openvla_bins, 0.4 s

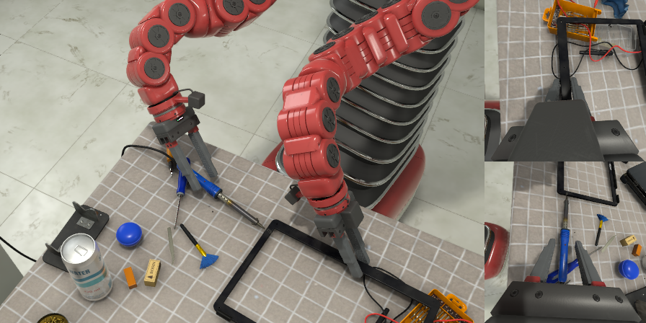R -77 32 1093, 42 86 28, -60 49 -63, 40. L 211 185 998, 42 81 40, -53 58 -61, 22. Camera 929, 0 -60 -80

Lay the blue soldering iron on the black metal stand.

129 134 134 128 128 128 127 128 128 128 128 128 128 59
